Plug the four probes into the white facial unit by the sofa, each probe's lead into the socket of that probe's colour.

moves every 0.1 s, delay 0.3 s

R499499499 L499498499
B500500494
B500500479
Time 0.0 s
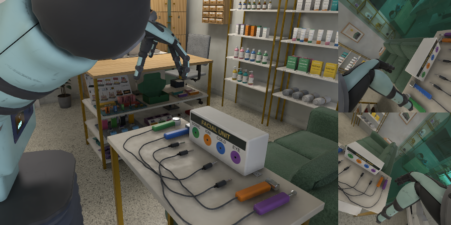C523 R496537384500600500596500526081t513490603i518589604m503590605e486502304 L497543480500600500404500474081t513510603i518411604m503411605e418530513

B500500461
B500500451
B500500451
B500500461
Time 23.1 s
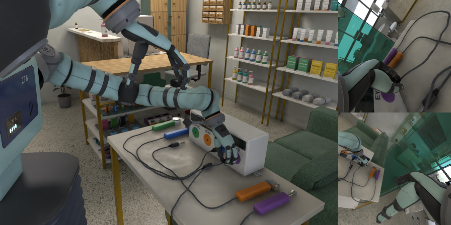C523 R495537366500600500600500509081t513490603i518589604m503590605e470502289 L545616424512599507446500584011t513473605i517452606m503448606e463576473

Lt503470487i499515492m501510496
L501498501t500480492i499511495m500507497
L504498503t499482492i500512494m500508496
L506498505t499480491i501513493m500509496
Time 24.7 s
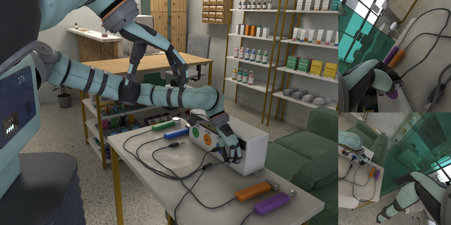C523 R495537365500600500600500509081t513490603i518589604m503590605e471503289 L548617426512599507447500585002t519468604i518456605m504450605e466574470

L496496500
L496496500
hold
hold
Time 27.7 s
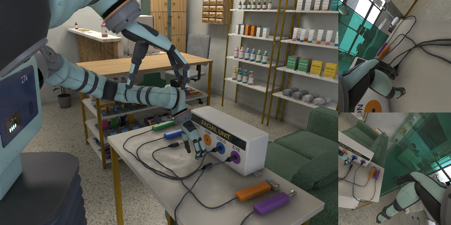C523 R495537366500600500600500509081t513490603i518589604m503590605e470502289 L522621444511599509438500579033t513483604i518438606m503438605e441581495

L512499483
L512500483
L511501484
L509505488m500498500
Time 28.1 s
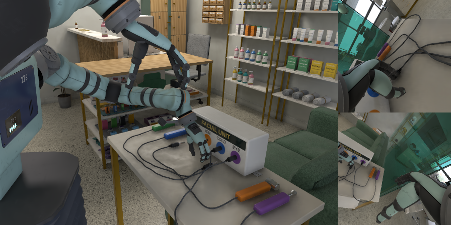C523 R495537366500600500600500509081t513490603i518589604m503590605e470502289 L526622438511599509438500578032t513483604i518438606m503440605e445581492

L507509493
L504506497
hold
hold
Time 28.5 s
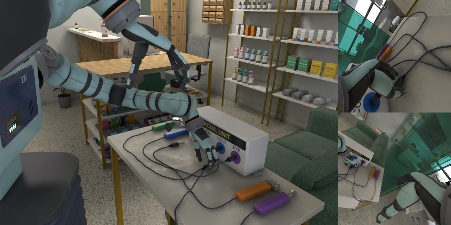C523 R495537366500600500600500509081t513490603i518589604m503590605e470502289 L531624433511599509438500578033t513483604i518438606m503439605e450582486

hold
L501501499t500496500i500506499m500504500
L502502499500501501500i500506500
L501501499t500496500i500505500m500504500
L500499500500501500500t500496500i500504500m500504500
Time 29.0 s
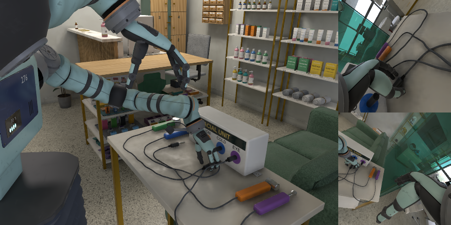C523 R495537366500600500600500509081t513490603i518589604m503590605e470502289 L532625432511599509438500578033t513483604i518438606m503438605e451583484

L499499500i500505500m500504500
Lt500496500i500505500m500504500
Lt500496500i500505500m500504500
Lt500496500i500506500m500504500
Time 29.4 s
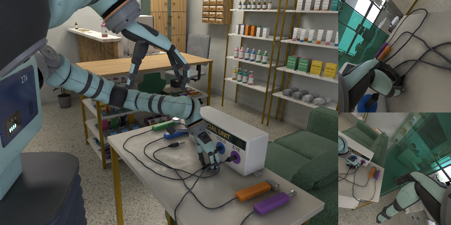C523 R495537366500600500600500509081t513490603i518589604m503590605e470502289 L533626432511599508439500579023t513479604i518444605m503444605e452583483

Lt500496500i500506500m500504500
Lt500501500i500501499m500505500
Lt500496499i500505498m500501499
Lt501488497i499510497m500503499
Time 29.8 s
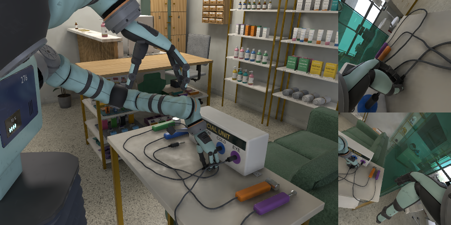C523 R495537366500600500600500509081t513490603i518589604m503590605e470502289 L533626432511599508439500579014t513475604i518449606m504448605e452583483

Lt502480494i499514496m500505498
Lt502479493i499514495m500506498
Li499515494
Lt502479493m500506497
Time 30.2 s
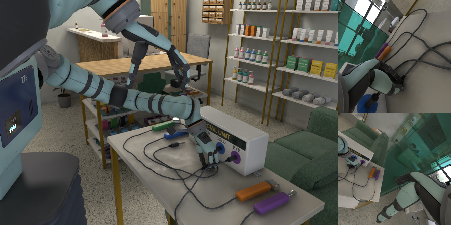C523 R495537366500600500600500509081t513490603i518589604m503590605e470502289 L533626432511599508439500579012t513476605i518451605m504450605e452583483

L498499501
L495498506
L491496513
L486491521500501500500
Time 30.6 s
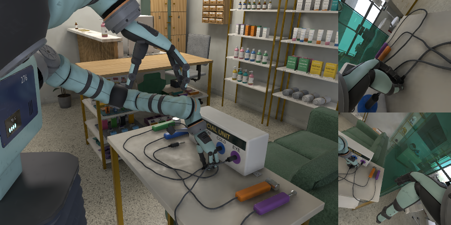C523 R495537366500600500600500509081t513490603i518589604m503590605e470502289 L533626432511599508439500579011t513474605i518452606m503451605e452583483

L482487527500502500500
L479483532500503500500
L477481536500503500500
L476483538500503500500
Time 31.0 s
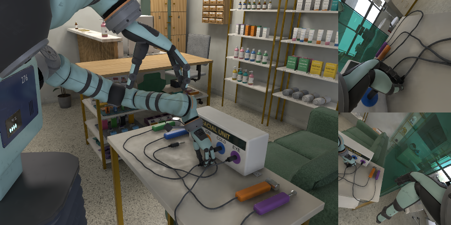C523 R495537366500600500600500509081t513490603i518589604m503590605e470502289 L529625437511599508439500580011t512474605i517452606m503451605e448582488

L475487538500504500500
L480491535
L487493530500502500500e483495512
L496495520
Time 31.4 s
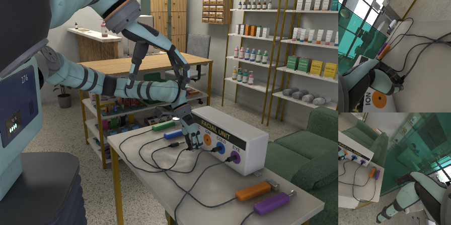C523 R495537366500600500600500509081t513490603i518589604m503590605e470502289 L520618452511599508443500582011t512474605i517452606m503451605e437576500

L502497512
L503498506
hold
L499498499500500500500
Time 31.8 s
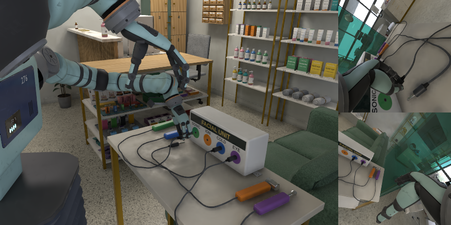C523 R495537366500600500600500509081t513490603i518589604m503590605e470503289 L514616465512599508446500584011t512474605i517452606m503451605e429573506

hold
hold
L501499499
L503499498
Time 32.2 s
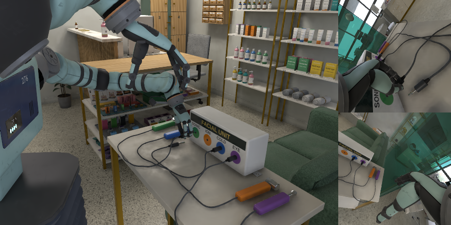C523 R495537366500600500600500509081t513490603i518589604m503590605e470503289 L515615467512599508446500584011t512474605i517452606m503451605e430573506

L504499500
L505498502
L505498503500500501500
L505498504499500501500
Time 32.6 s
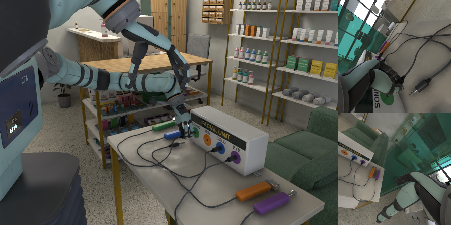C523 R495537366500600500600500509081t513490603i518589604m503590605e470503289 L516616467511599507446500584011t512474605i517452606m503451605e431573506

L507497505
L507497504500500500500
L504498503
hold
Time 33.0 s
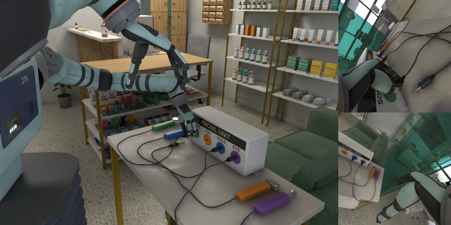C523 R495537366500600500600500509081t513490603i518589604m503590605e470503289 L519616469510599506446500584011t512474605i517452606m503451605e433573505

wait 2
L499499499t501489497i500508497m500503499
L498499499t500501500i500501500m500501500
L496499498i500499500m500499500
L493499496t500501500i500498500m500498500
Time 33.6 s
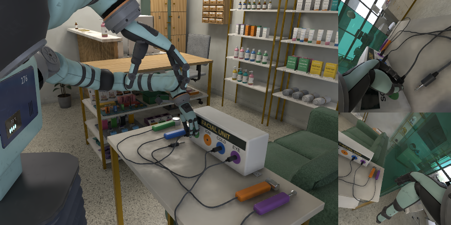C523 R495537366500600500600500509081t513490603i518589604m503590605e470503289 L520615470510599506446500584011t513474605i517452606m503451605e435573504

L490500495501500499500t501501500i500498500m500497500
L490499495t501502500i500497500m500497500
L494498497500500499500t500504500i500493500m500495500
Lt500502499i500494499
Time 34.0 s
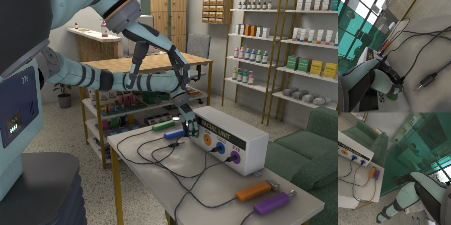C523 R495537366500600500600500509081t513490603i518589604m503590605e470503289 L519616469510599507446500584015t512476605i518450606m503449605e433573504

Lt500500499i500496499
Lm501499500
Lt500496500i500504500m501503500
Lt500495500i500505500m501505500
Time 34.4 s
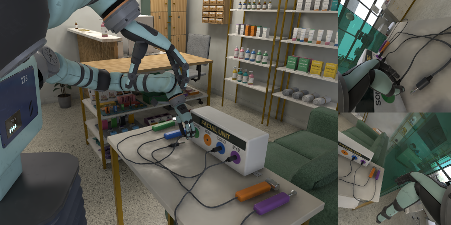C523 R495537366500600500600500509081t513490603i518589604m503590605e470503289 L517616468512599507446500584023t513479605i518444606m503445605e431573505

Li500505500m500505500
Lt500496500i500506500m500505500
Lt500497500i500505500m500505500
Lt500501500i500506500m500500499
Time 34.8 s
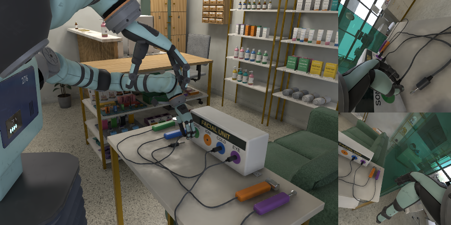C523 R495537366500600500600500509081t513490603i518589604m503590605e470503289 L517616468512599507446500584018t513476604i518446605m504446605e431573505

Li500506500m500499499
Li500506500
Lt500495499i500503499m500503500
Lt501488497i499507496m500505499
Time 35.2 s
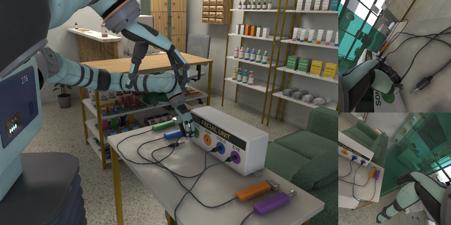C523 R495537366500600500600500509081t513490603i518589604m503590605e470503289 L517616468512599507446500584011t513474605i518452606m504449606e431573505

Lt501487496i499507495
L502499502t500487496i499508495m500504498
L506499504t500486496i499509496m500505498
L508498505t499485494i499511495m500506497
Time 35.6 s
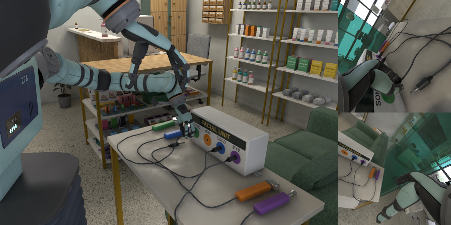C523 R495537366500600500600500509081t513490603i518589604m503590605e470503289 L517616468512599507446500584008t513473604i518455606m504450605e431573505

L510498507t499483493i499513494m500507497
L511499507t499481492i500515493m500508497
L510499507t499479490i500516492m501509496
Lt500477490i502515493m501507497
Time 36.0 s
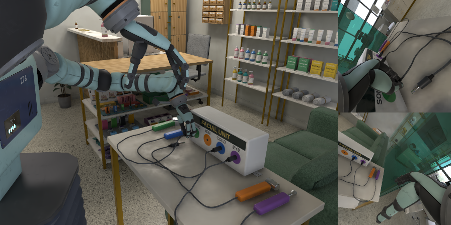C523 R495537365500600500600500509081t513490603i518589604m503590605e470503289 L518616469511599507446500584005t515470604i517455605m503450605e433574504

hold
L506499506
hold
L505499505
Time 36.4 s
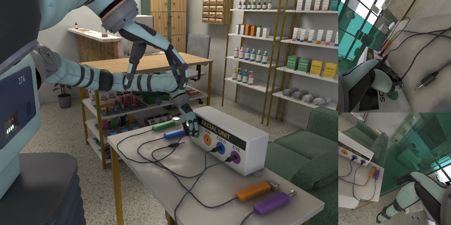C523 R494537365500600500600500509081t513490603i518589604m503590605e471503289 L520616470511599507447500584004t517470604i518456605m504451604e435574503

L502499503
L498499501
L497499500
L497498499
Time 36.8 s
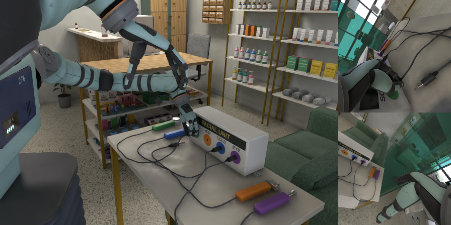C523 R495537365500600500600500509081t513490603i518589604m503590605e471503289 L520616470511599507447500585004t517470604i517455605m504451605e435574503

L497498499
hold
Lt501485494i500511495m500506498
Lt501483493i500512494m500507497
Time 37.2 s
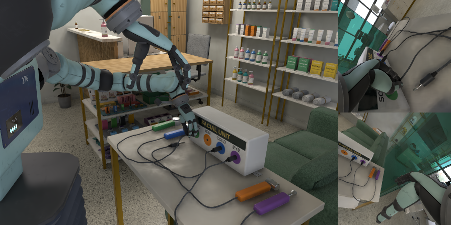C523 R496537366500600500600500509081t513490603i518589604m503590605e471503289 L520616470512599507446500584004t515469603i517455605m504450605e434573504

Lt500481492i499514494m500508497
L498498499t499490496i499505497m500502499
L498497499t498507500i499490500m500490500
L498496499t498520501i501481500m500482500
L498495499t498522501i501477500m500483500
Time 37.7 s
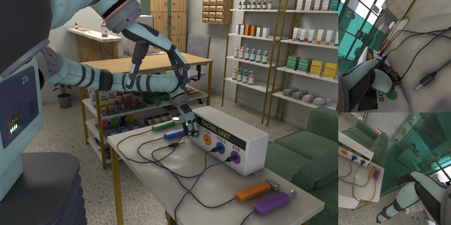C523 R495537366500600500600500509081t513490603i518589604m503590605e470503289 L520616470512599507446500584004t515469603i519455605m504450605e433573504

L498492498i499483500
L496488498t499507500i499492500
L488486498500502500500
L479487499500505500500
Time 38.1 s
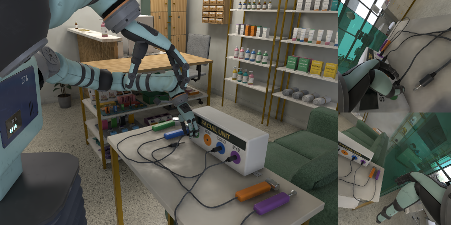C523 R495537366500600500600500509081t513490603i518589604m503590605e470503289 L519615470512599507446500584035t513484604i519439605m504435605e433573505

L474493501500506500500
L473500502500506500500
L478503501500504501500
L485502501500503501500
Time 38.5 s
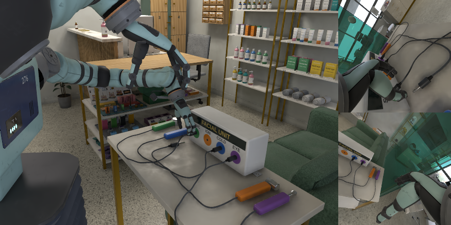C523 R495537366500600500600500509081t513490603i518589604m503590605e470503289 L514610469512599507449500586048t513491604i518431605m504431605e429570508

L492501500
hold
hold
hold
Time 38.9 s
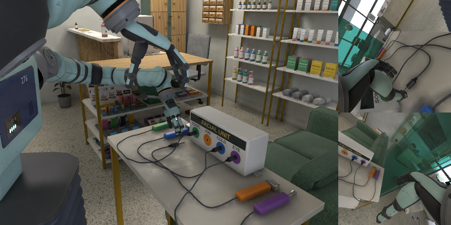C523 R495537366500600500600500509081t513490603i518589604m503590605e470503289 L505611470512599506455500589048t512491604i518431605m504431605e422569511

L499507499t500496500i500503500m500503500
L499517499500501499500t500494500i500505500m500505500
L500524499i500505500
L501526498t500495500i500505500m500505500
